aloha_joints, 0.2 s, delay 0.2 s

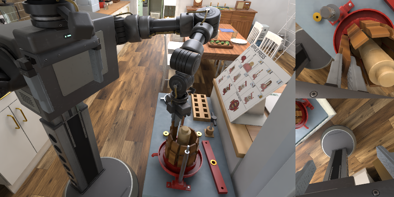R joints 143 31 -89 125 -84 53 -172, 341 -183 1316, 0 0 -100, 0 -100 0, 110. L joints 100 26 -112 122 -70 -1 65, 430 178 975, 0 0 -100, 87 -50 0, 11. Torso joints 801. Base. Camera 607 -345 1502, -42 68 -60, 85 53 1
[1.752, 0.452, -1.952, 2.137, -1.227, -0.021, 1.131, 0.10, 2.497, 0.535, -1.556, 2.190, -1.467, 0.928, -2.997, 1.00, 0.801, 0.000, 0.000, 0.000]

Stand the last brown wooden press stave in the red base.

[1.741, 0.443, -1.954, 2.107, -1.223, -0.025, 1.111, 0.00, 2.497, 0.535, -1.555, 2.190, -1.466, 0.928, -2.996, 1.00, 0.801, 0.000, 0.000, 0.000]
